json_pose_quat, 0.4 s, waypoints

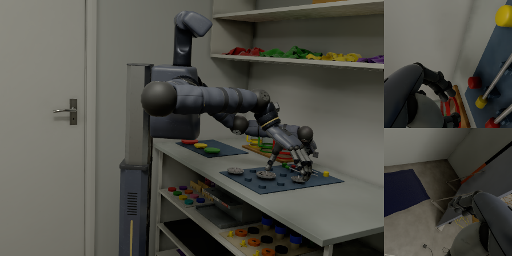R 399 -440 240, 0 0 -100, 87 -50 0, 96, tips 15 -12 123, 21 106 124, 4 106 125, -13 107 122, -28 104 102. L 653 422 85, -30 64 -71, -86 -50 -9, 24, tips 15 -27 124, 24 -67 125, 6 -67 125, -10 -40 66, -22 -39 60. Base. Camera 149 -1572 565, -3 98 -19, 100 4 5
{"right": {"position": [0.399, -0.440, 0.240], "rotation": [0.001, -0.865, -0.501, 0.002], "gripper": 0.096, "thumb": [0.015, -0.012, 0.123], "index": [0.021, 0.106, 0.124], "middle": [0.004, 0.106, 0.125], "ring": [-0.013, 0.107, 0.122], "little": [-0.028, 0.104, 0.102]}, "left": {"position": [0.653, 0.422, 0.085], "rotation": [0.224, -0.809, 0.445, 0.311], "gripper": 0.024, "thumb": [0.015, -0.027, 0.124], "index": [0.024, -0.067, 0.125], "middle": [0.006, -0.067, 0.125], "ring": [-0.010, -0.040, 0.066], "little": [-0.022, -0.039, 0.060]}, "base": [0.000, 0.000, 0.000]}

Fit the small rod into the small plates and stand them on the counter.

{"left": {"position": [0.653, 0.422, 0.027], "rotation": [0.224, -0.810, 0.444, 0.311], "little": [-0.021, -0.039, 0.060]}}
